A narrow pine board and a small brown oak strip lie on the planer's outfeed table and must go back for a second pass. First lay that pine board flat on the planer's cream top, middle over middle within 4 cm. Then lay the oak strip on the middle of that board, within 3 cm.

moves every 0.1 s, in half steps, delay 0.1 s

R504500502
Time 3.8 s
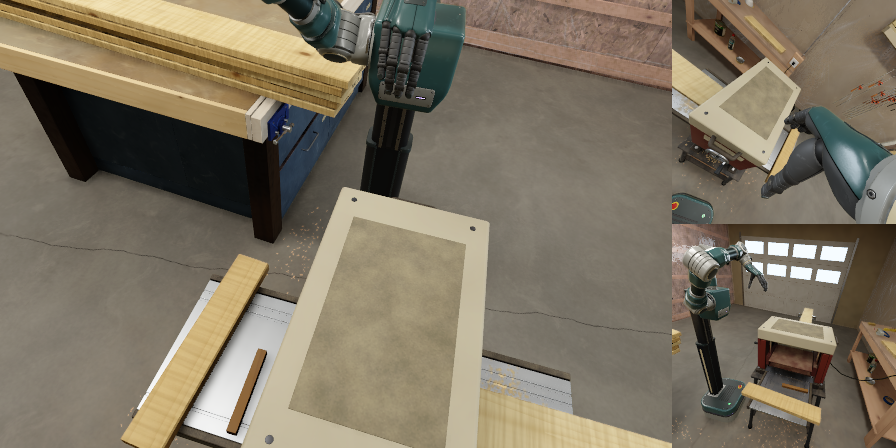C549 R539596418501600500479500402096t515488623i521606624m504606625r487607622l472604602e466569462

R497508500500502500500
R487518495500504500500
R468538486499510498500
R451556479499514496500
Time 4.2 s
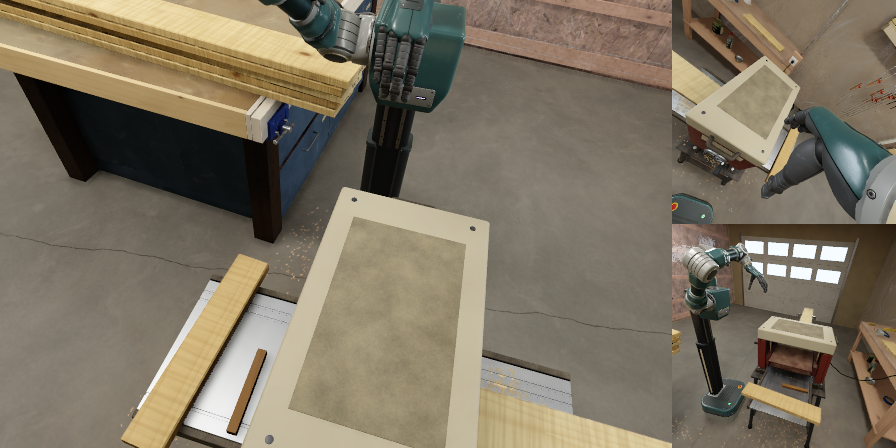C549 R537598417501600500477500403096t515488623i521606624m504606625r487607622l472604602e465570462

R434572473498520494500
R428580470498526494500
R426584469497530495500
R428584468495532493500e453550516
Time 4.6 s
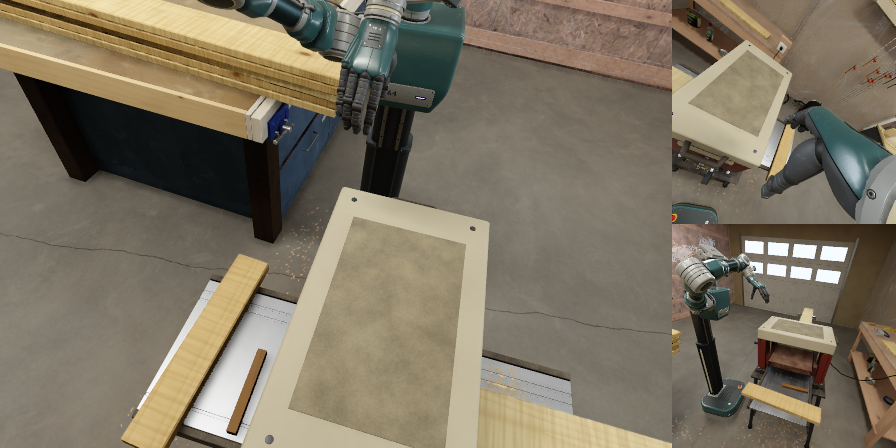C549 R523613411505600499463501407096t515488623i521606624m504606625r487607622l472604602e455579463

R429584469495536493500e455548520
R428582470494538492500
R428582470494538492500
R428580470493538493500
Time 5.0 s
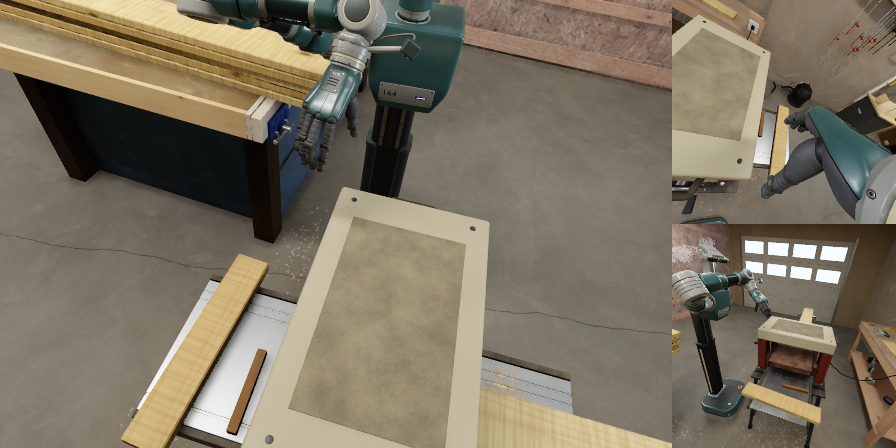C549 R508630404510599494441501419096t515488623i521606624m504606625r487607622l472604602e446589466

R430580471494540495500
R433576471492540496500
R436576472492540496500
R437574473491540494500
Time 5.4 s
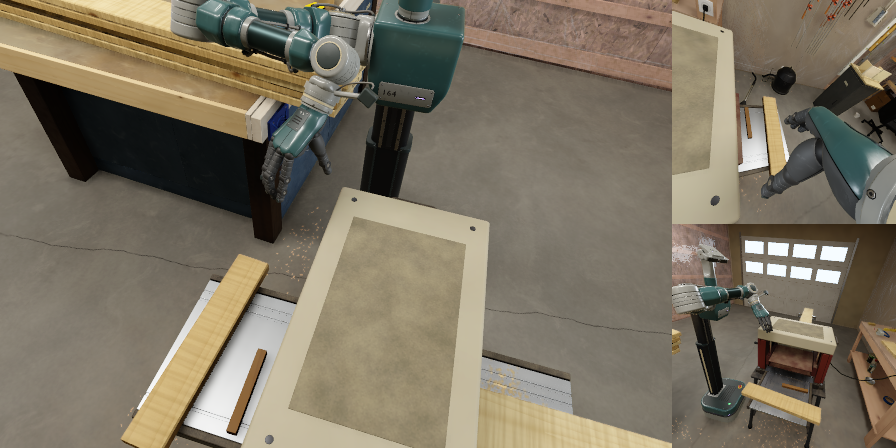C549 R494646397512598486421501438096t515488623i521606624m504606625r487607622l472604602e441599467

R439576472491540494500e488536501
R439576472490538497500
R439578469490538497500
R440580471490540497500
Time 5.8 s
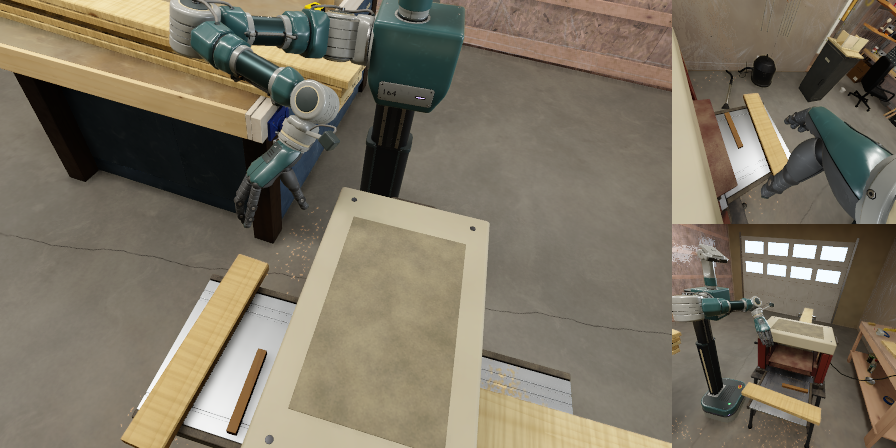C549 R480661391510597478408501462096t515488623i521606624m504606625r487607622l472604602e438606467

R439580469490540500500
R441582468490540500500
R440586467490538500500
R440590467490538500500
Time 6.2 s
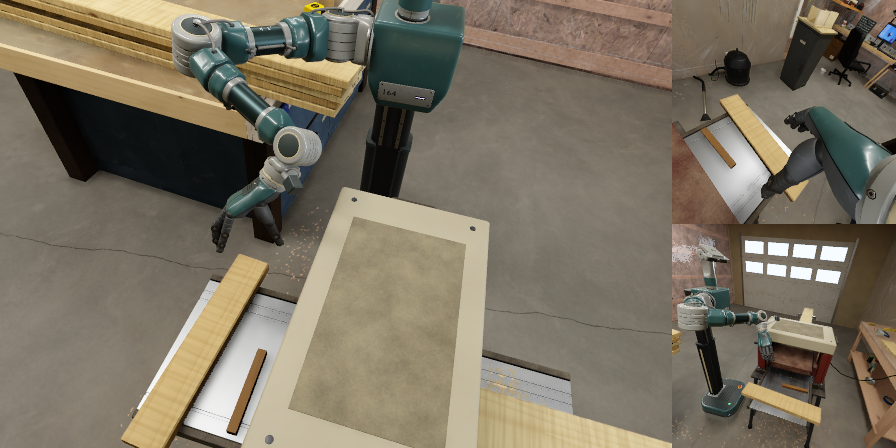C549 R467678384504595469401501489096t515488623i521606624m504606625r487607622l472604602e438615464

R441592466490536503500e515544470
R444594466490536503500e524542461
R447594464491532501500
R449596465491530501500
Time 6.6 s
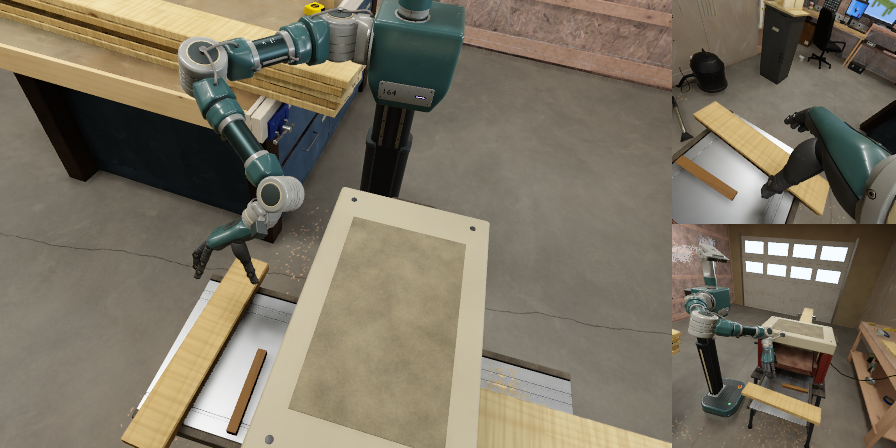C549 R455697376495593463401500514096t515488623i521606624m504606625r487607622l472604602e442623458

R451596466492528503500
R454600469494524502500
R462600471496516501500
R469598478
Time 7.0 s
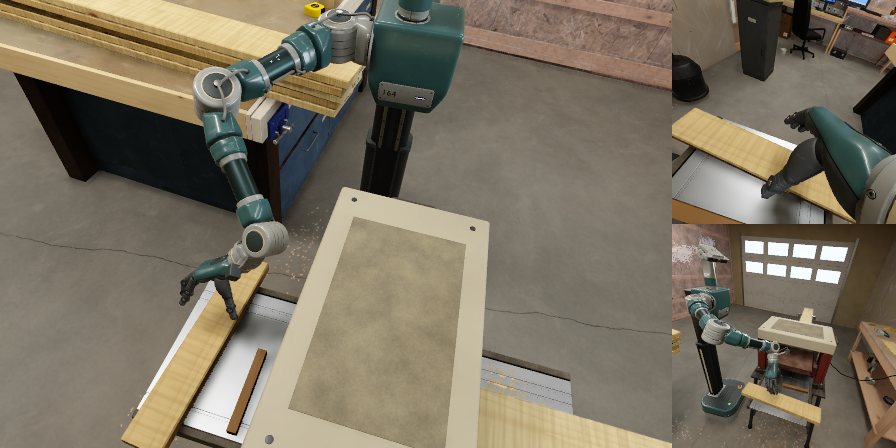C549 R444717369487591461405500532096t515488623i521606624m504606625r487607622l472604602e448635450

R480582485498502501500
R490560493
R499532498
R503512500
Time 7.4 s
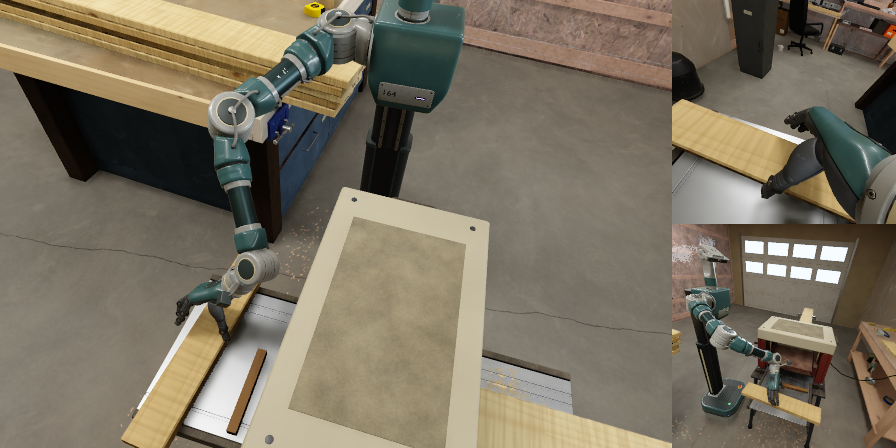C549 R440733366486591460406500533096t515488623i521606624m504606625r487607622l472604602e455645446

hold
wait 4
R505496504
hold
hold
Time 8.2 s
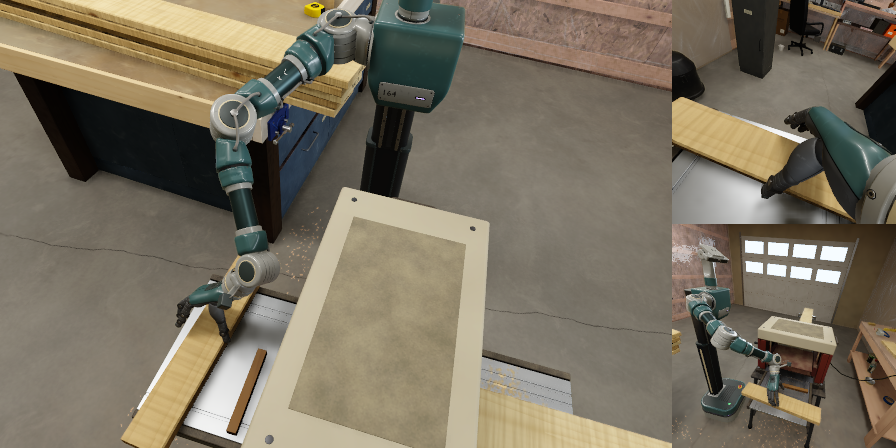C549 R440733366486591460406500533096t515488623i521606624m504606625r487607622l472604602e456647445

hold
R503510500
R504524499t500502501i500498501m500497500r500497500l500498501
R507538500t500505501i500495501m500495500r500495500l500497502
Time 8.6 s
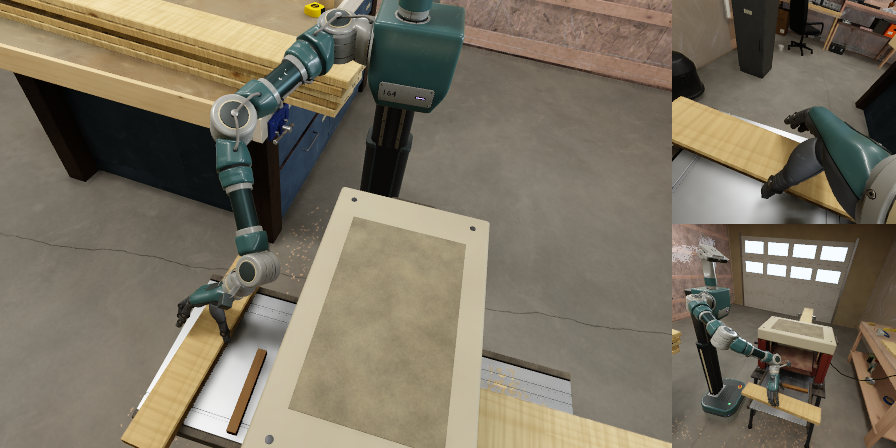C549 R440735366486591460406500533096t515488623i521606624m504606625r487607622l472604602e456647445

R507542500498502501500t500504501m500495500r500495500
R503538500t500506501i500494500m500495500r500495500
R504528502t500506500i500495500m500495500r500495500l500497502
R504514502i500499500m500501500r500501500l501500500
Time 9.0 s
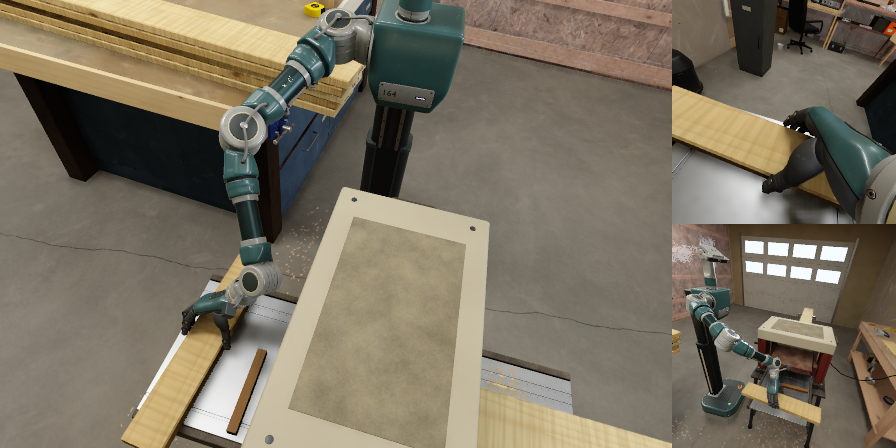C549 R440742365485590460406500534090t515494625i521599625m504600625r488600622l472602604e460652444

Rt499500500i500498500m500499500r499500500
Rt499513502i500491501m500496500r500498500l499500500
Rt500526502i499484502m500492500l498498501
Rt502536500i499480502m500490500r500495501
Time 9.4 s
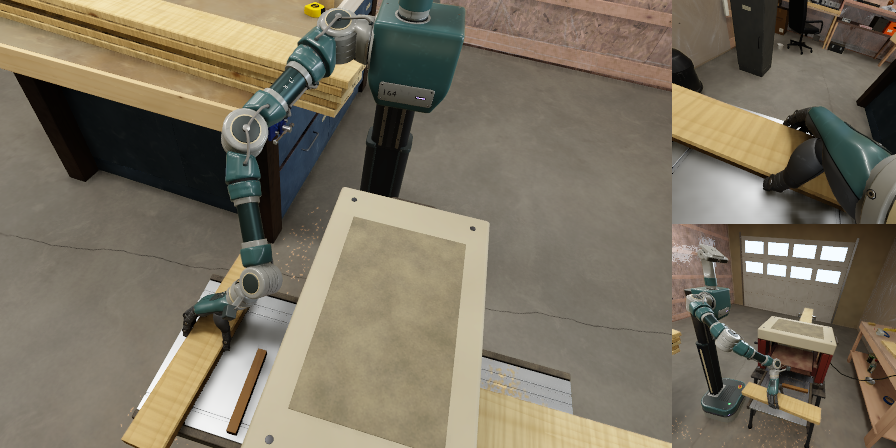C549 R441743366485591460406500534086t515497625i521598625m504598625r487599622l473603603e461654443

R504502502500500500500r500495501l498497502
Rt501536499i500480501m500490500l498496502
R501502502
Rl499498501
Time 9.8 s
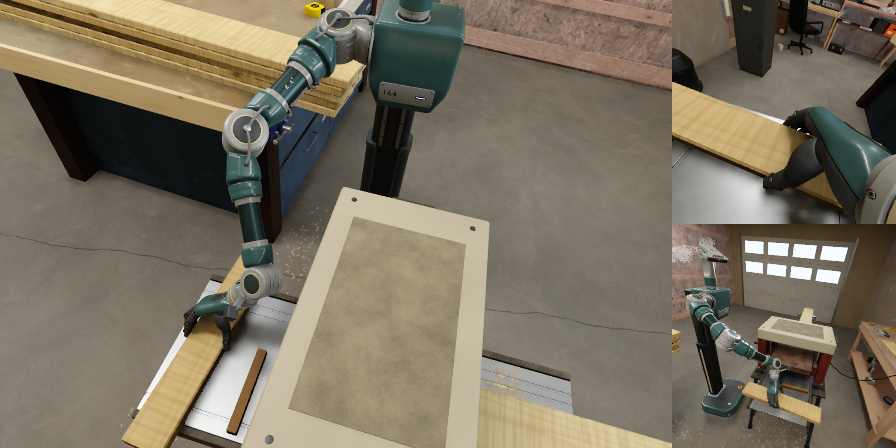C549 R441743365485591461406499534084t516498625i521597625m504597625r487597622l472601604e462654443

Rl499502499
hold
R501492504
R501478504
R500454503
R503426500
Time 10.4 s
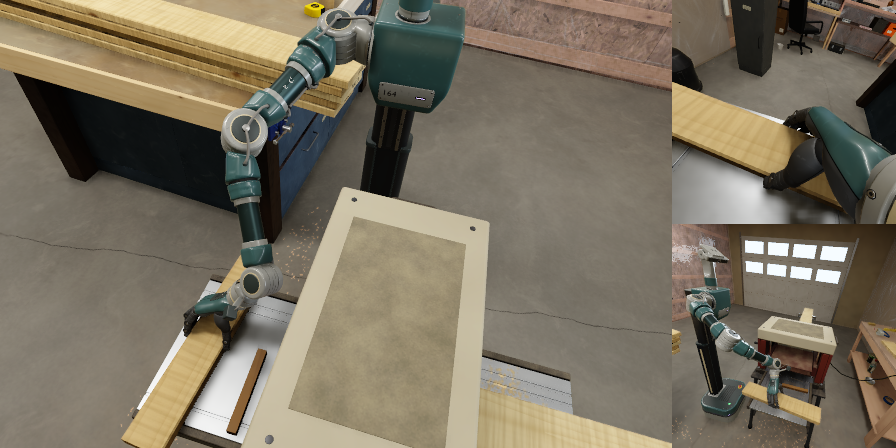C549 R441743366485591461406500534084t515498625i521597625m504597625r487598622l472603603e461653444

R504414502
R504428502
R501454502
hold
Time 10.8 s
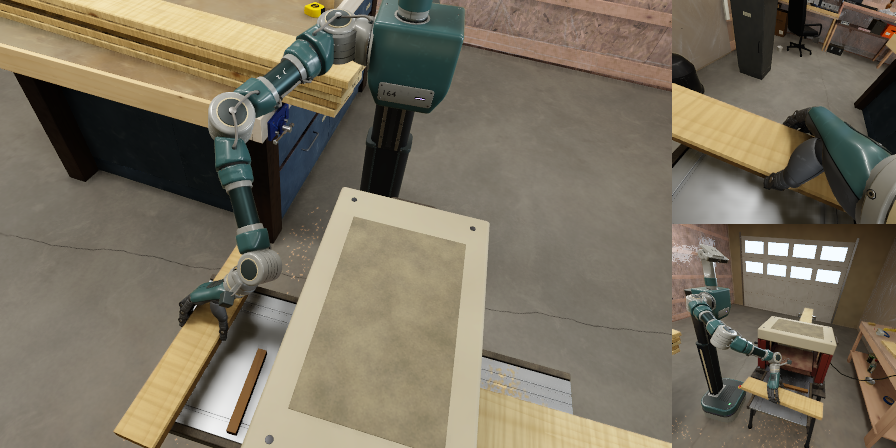C549 R441729366485591460406500534084t515498625i521597625m504598625r487598622l472603603e455645446

hold
hold
hold
R505476504
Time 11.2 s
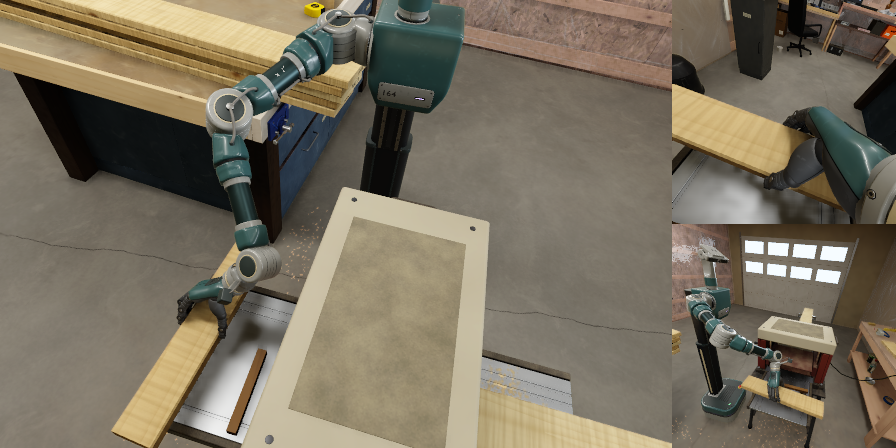C549 R441728365486591460406500534084t515498625i521597625m504598625r487598622l472603603e454644446

R507456503
R509424499
R512404499
R518384497500498500500
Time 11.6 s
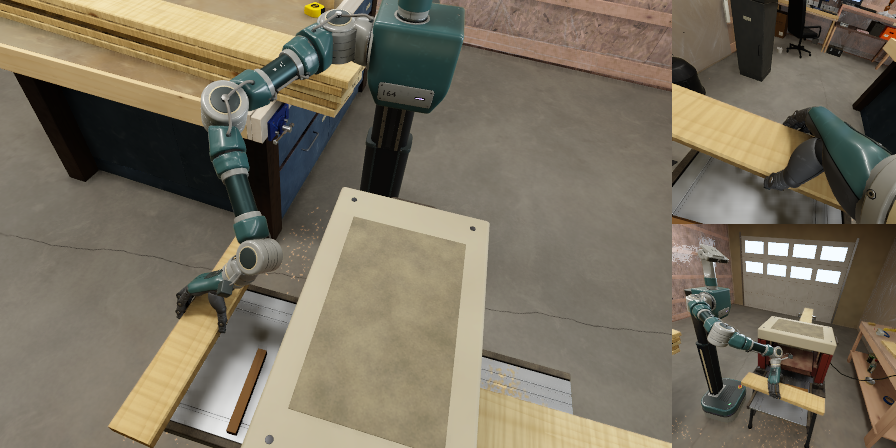C549 R441718365485591460406500534084t515498625i521597625m504598625r487598622l472603603e452640447

R524380495
R527376493
R531378492500498500500
R536378492e503440498
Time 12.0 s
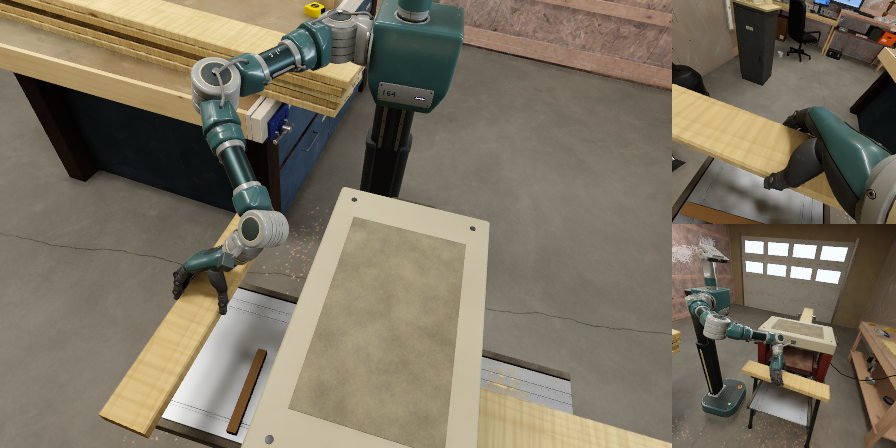C549 R446695364486591460406500533084t515498625i521597625m504598625r487598622l472603603e449629448

R542382490498498501500
R548384488498498501500
R555388488
R561390486500498500500
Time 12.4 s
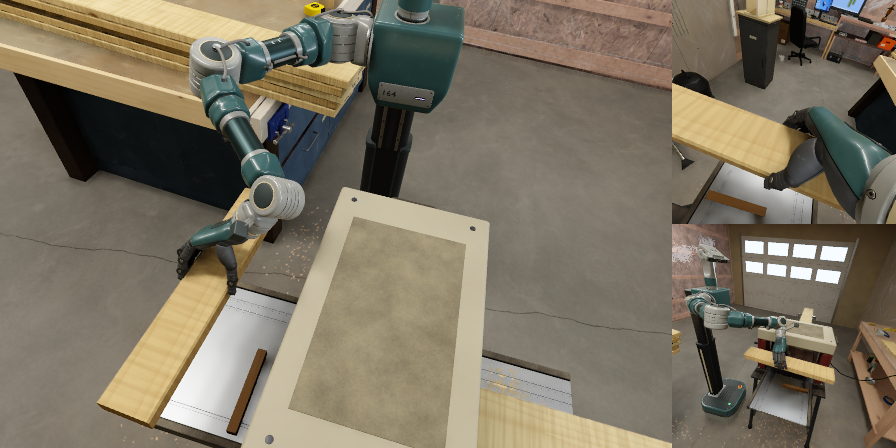C549 R454673361487591460405500532084t515498625i521597625m504598625r487598622l472603603e450617447

R567394484500498500500
R575400481
R583408478500498500500
R591418477e567456463
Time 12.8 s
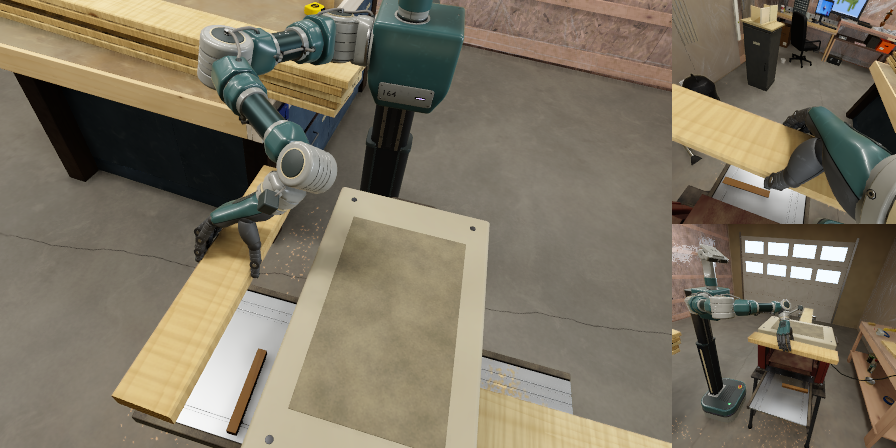C549 R467653358487591460405500531084t515498625i521597625m504598625r487598622l472603603e457608443

R596426476500498500500t503535499m501490500r501496500e579438466
R602434474498498501500e589438469
R606444474497498500500e597448468
R612460472e603468466
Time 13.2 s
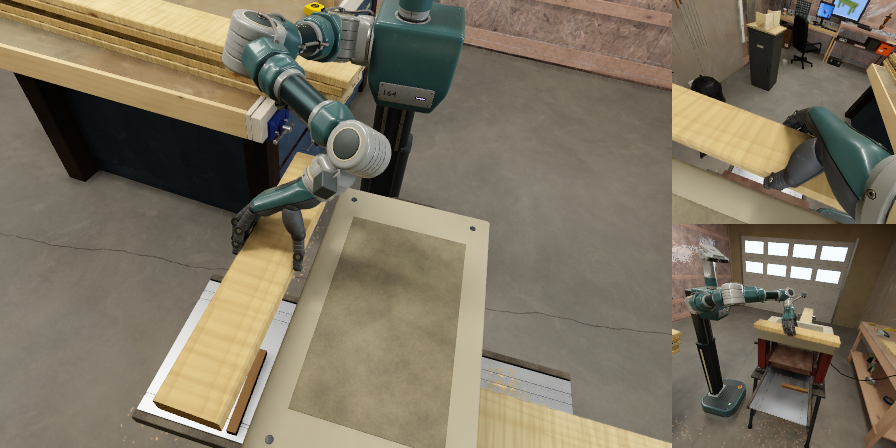C549 R486640352488591459404500529084t516498625i521597625m504598625r488598622l472603603e472597436

R614470471498498501500e608486465
R617484471e612506465
R618496470500496500500e612528465
R617508471e613550466
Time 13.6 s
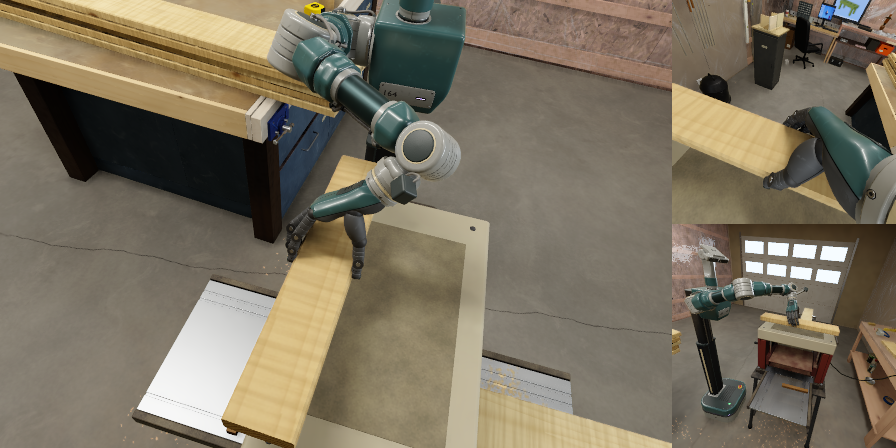C549 R509635345488590459404500528084t516498625i521597625m504598625r488598622l472603603e493593429

R612522472e621558473
R599538477e617566481
R581546482
R549546493
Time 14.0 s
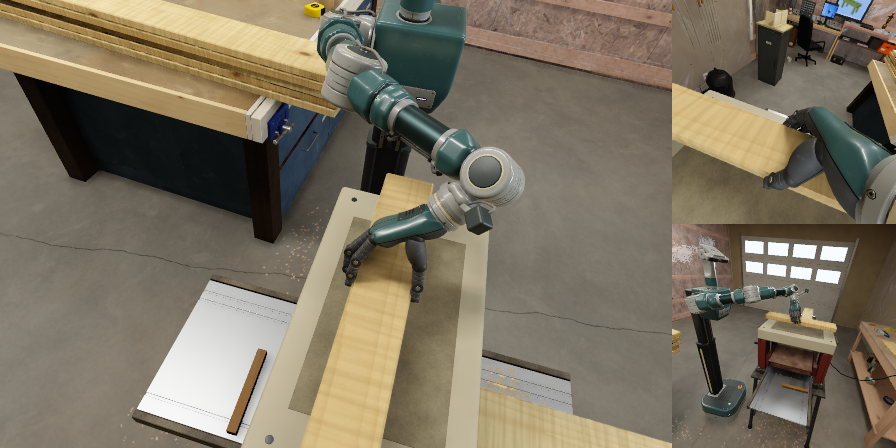C549 R530641339489591460404501527084t516498625i521597625m504598625r488598622l472603603e516603424

R522534499
R502518503497500500500
hold
hold
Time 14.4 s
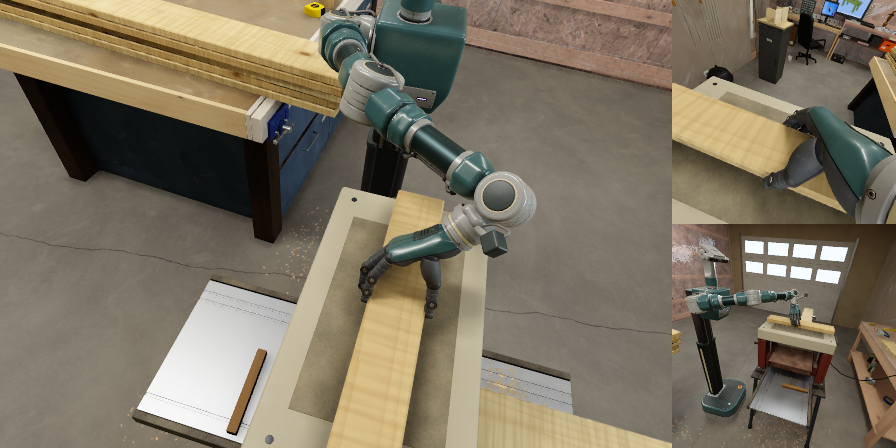C549 R535648337489590459404501527084t516498625i521597625m504598625r488598622l472603603e524610423

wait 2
Rt501535499r500496500
hold
R499496508
R500496510
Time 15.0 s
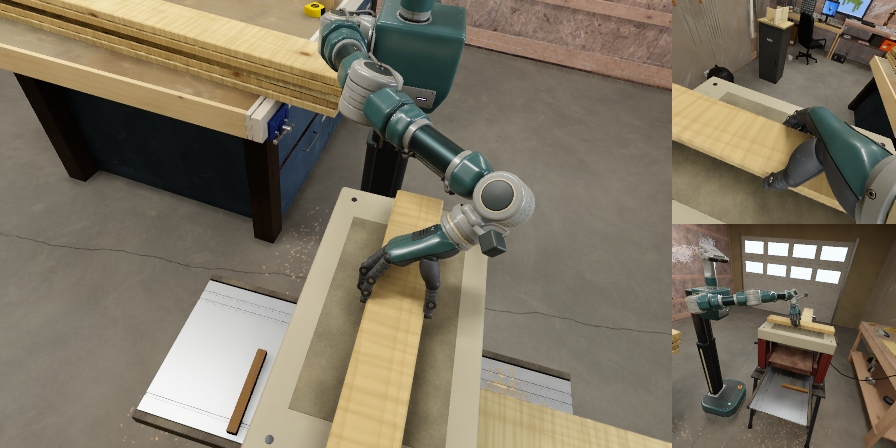C549 R535648337489590459404501527084t516498625i521597625m504598625r487598621l472603603e524610423

Rr500495501l500499501
R500494507
hold
Rl500497502
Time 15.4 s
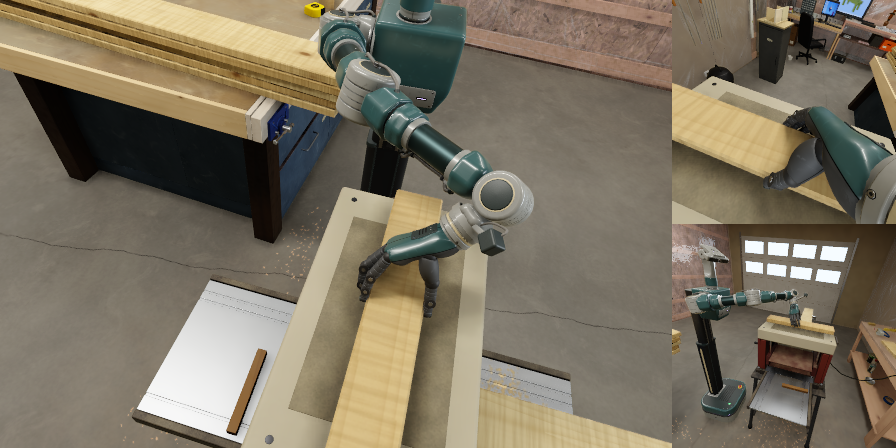C549 R535648338489590459404501527084t516498625i521597625m504598625r487598622l472603603e523610423

R500498507
R500502507
R501506509
R501508509
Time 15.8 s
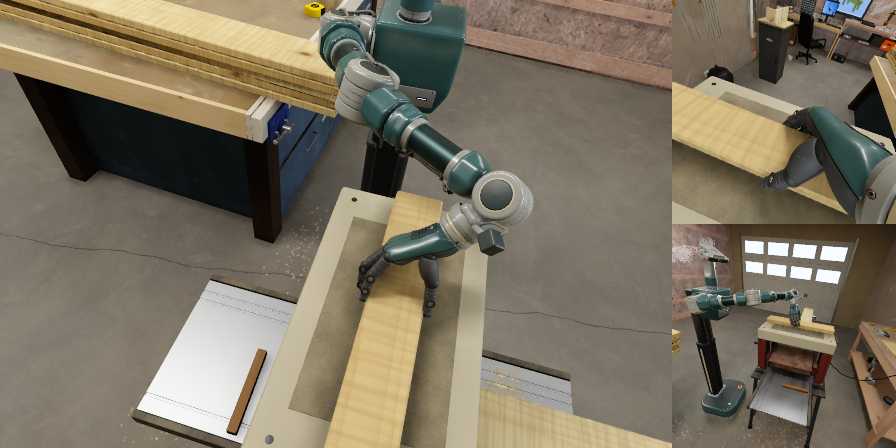C549 R535649338489590459404501527084t516498625i521597625m504598625r487597622l472601604e522610423

R501508509
R499508506
R499506506
R499508506
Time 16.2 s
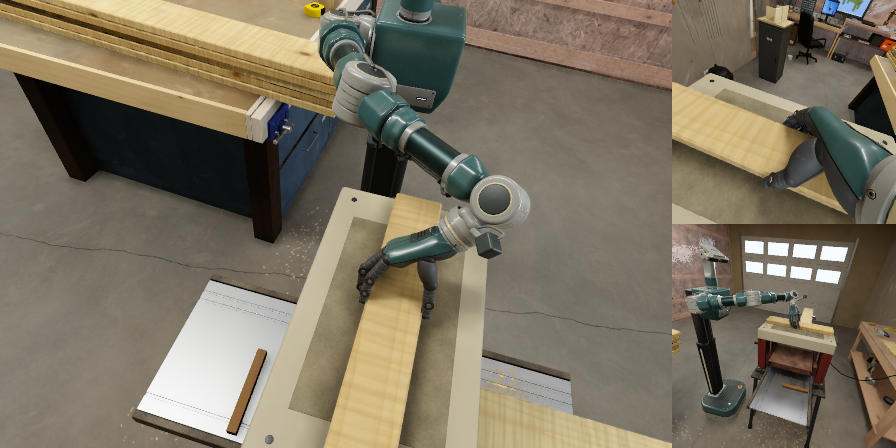C549 R535651339489590459404501527084t516498625i521597625m504598625r487597622l472601604e521611423

R502510506t500535499l500499501
R501496504
hold
Rt499535498r500496500l499497502
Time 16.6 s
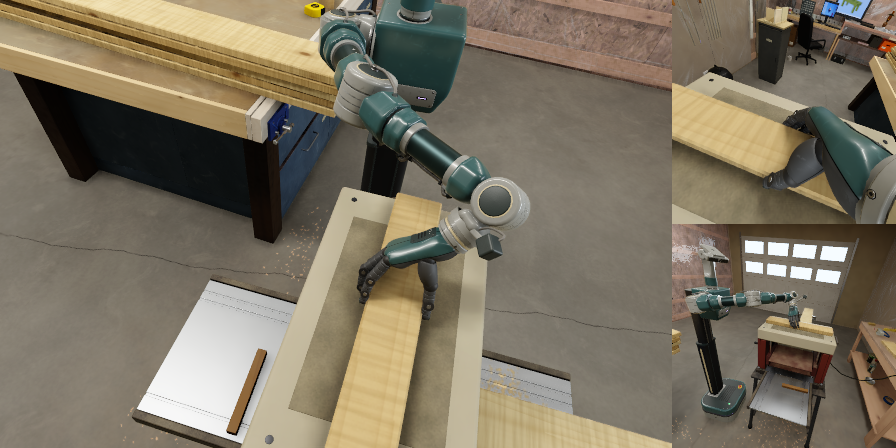C549 R535652339488591459404500527084t516498625i521597625m504597625r487597622l473602604e522611423

hold
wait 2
Rt499530500i500483501m501492500l499499501
R500502503t500513501i500493501m500496500r500498500
Rt501500500i500501500m500501500r500501500l500499500
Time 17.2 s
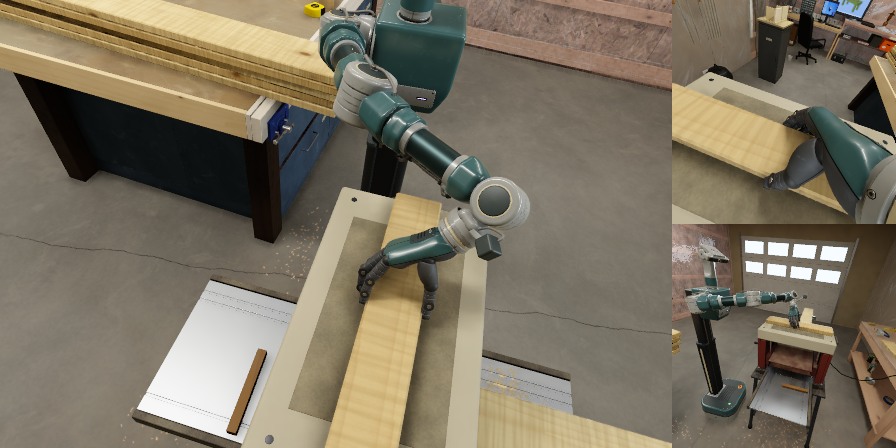C549 R535652339489591459404500527084t516498625i521597625m504597625r487597621l472602604e521611423

Rt500499500l500501500
Rt500500501i500502500m500503500r500503500l500502499
R498500504t500500501i500503500m500503500r500503500
R498488504t500498500i500505500m500505500r500505500l499502499
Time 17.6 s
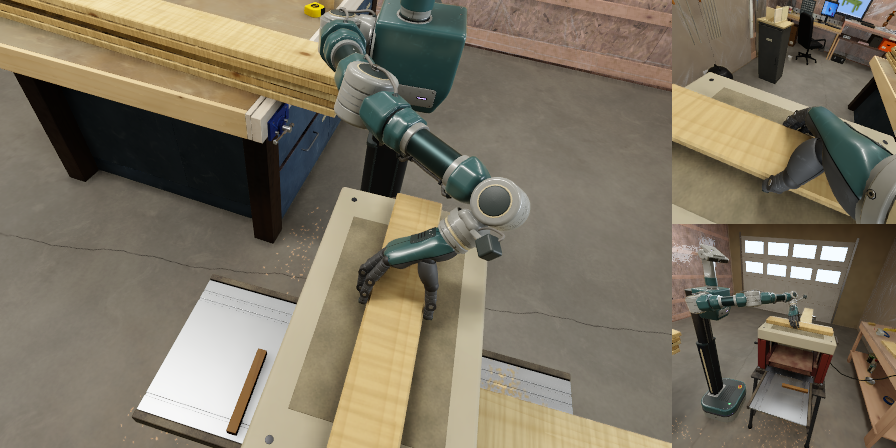C549 R535652339489591459404500527090t516494624i521598625m504599625r487599622l473602603e522611423

R498470504t500494499m500506500r500507500
R496450505t499494498i500504499m500505500
R491436509t499496499
R484442509t499500500
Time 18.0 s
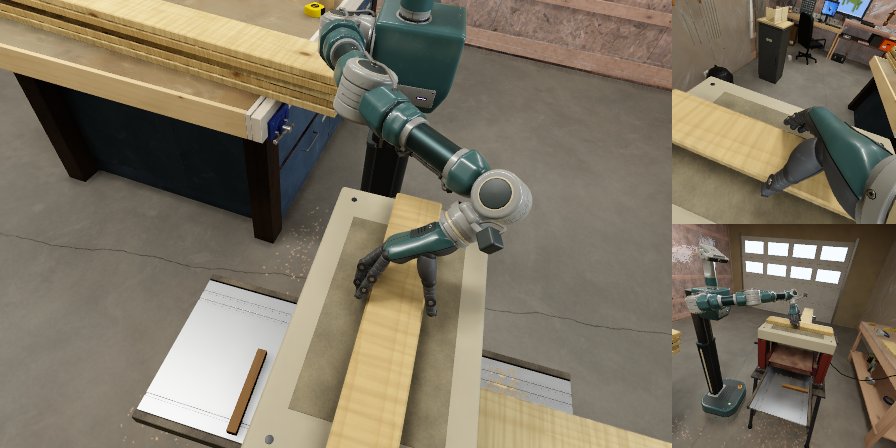C549 R534647339489590459404501527096t516488623i521604625m504605625r487606622l472604602e522609423

R483458510t500501500
R487480506
hold
hold
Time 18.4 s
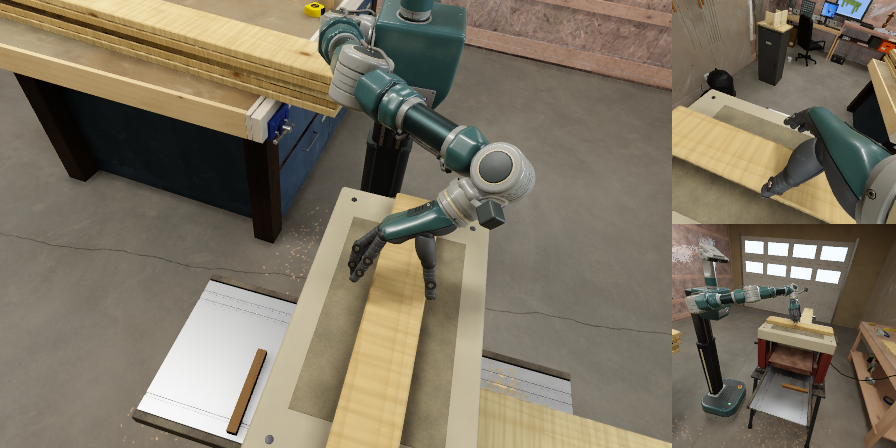C549 R531638340489590459404501527096t515488623i521604625m504606625r487607622l472604602e519604424

hold
hold
hold
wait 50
R486498512t500510502i500496501m500497500r500496500l500497502
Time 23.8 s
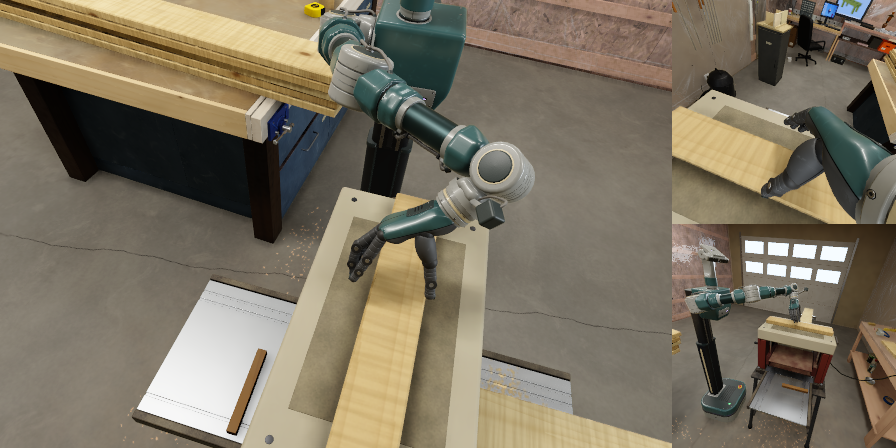C549 R531638340489590459404501527096t515488623i521604625m504606625r487607622l472604602e519604424

R471496521500502500500t500515502i500491501m500491500r500490500l500493504
R451492527499514496500t500516501i500490500m500488500r500488500l500491504
R443494530497528490500t500512500m500488500r500488500l500491504
R441494532495538486500t500511500i500498498m500488500r500488500l500492503
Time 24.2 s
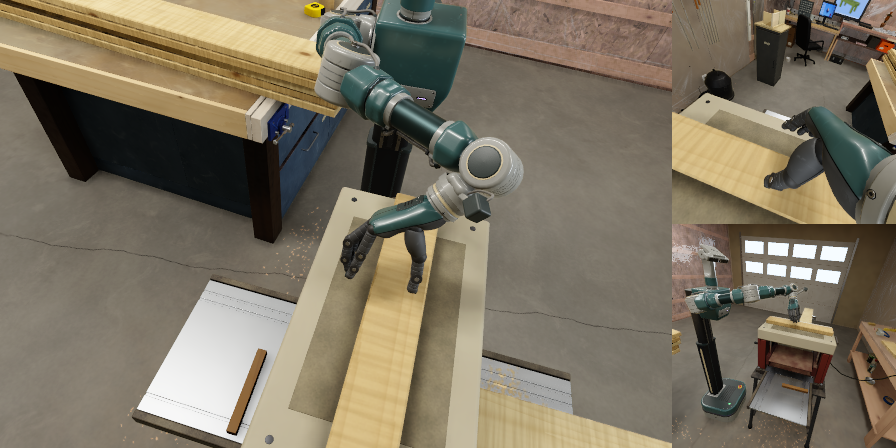C549 R526638343489590459405502530079t515502625i521594628m504598625r487597622l472597606e511602424

R443498530494540485500t500513500i500494499m500488500r500488500l500491502
R445498529494542485500t500508500i500489500m500488500r500488500l500487501e461492508
R445502529493542483500t500504500i500489500m500488500r500488500l500487500e461486508
R448502527493542483500t500502500i500489500m500495500r500495500l500495500e465486510
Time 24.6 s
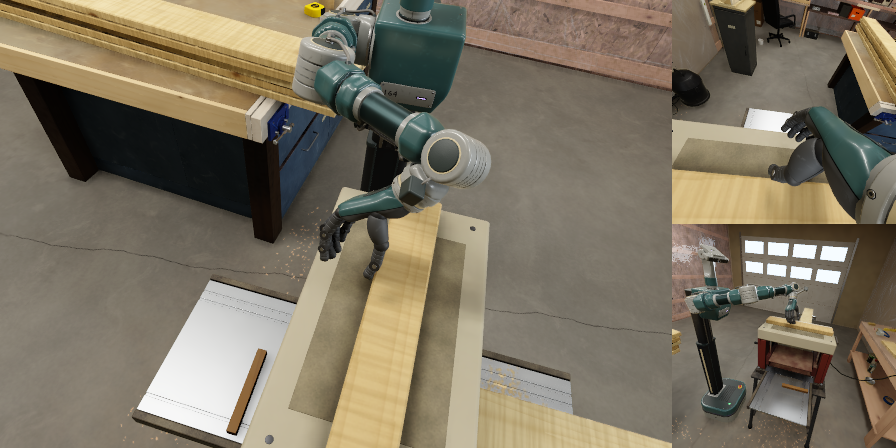C549 R514637348487590459417513554053t515516625i521586626m504582626r487582622l472584609e502601425

R450504526493542483500t500502500i500495500m500495500r500495500l500496500e464494508
R452506522491542484500t500503500i500495500m500497500e464498508
R452508522490542483500t500504500i500496500e461492511
R453512521490542483500t500506499i500495499m500498499e463486514
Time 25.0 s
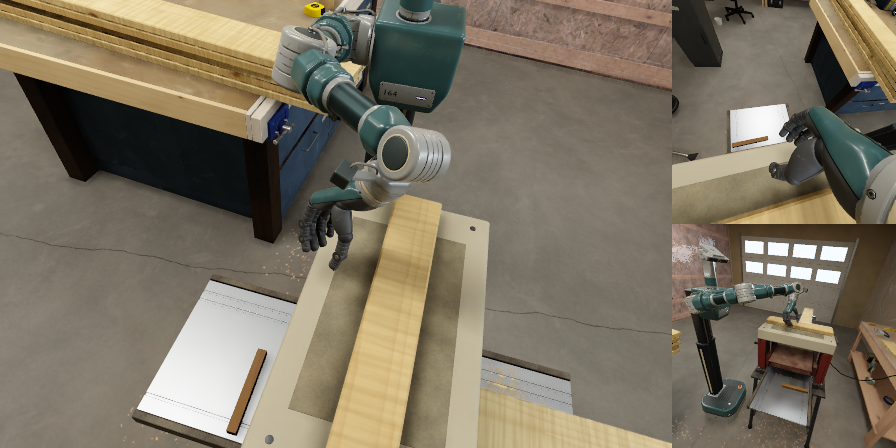C549 R503638353485589458438525575042t515518625i521576626m504574626r487574622l472576609e493598427

R455510520490542483500t500501500i500498500m500499500e465492513
R457514518490540483500t499500500e461504511
R457516516491540480500t500499500i500501500e459506512
R457518516491540480500e460502513
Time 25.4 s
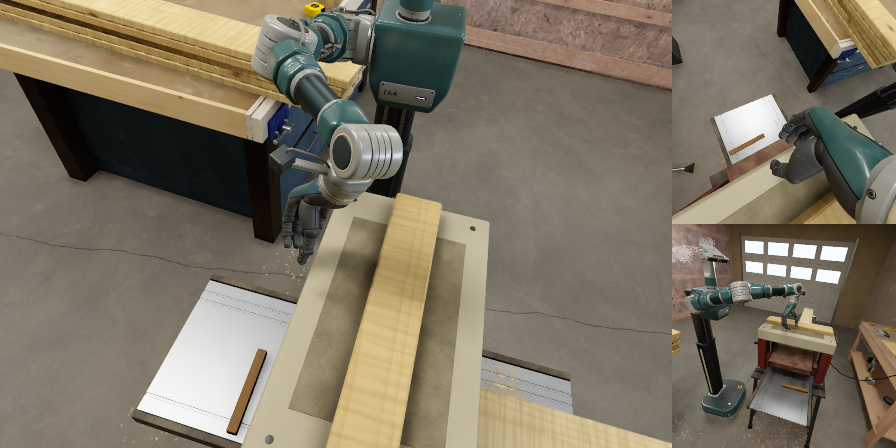C549 R494640356484588456466537586036t515521624i521572626m504573625r487573622l472576609e484597431

R459518514491540480500e459506514
R460522513492540481500
R461524511493540480500
R463528509494540477500
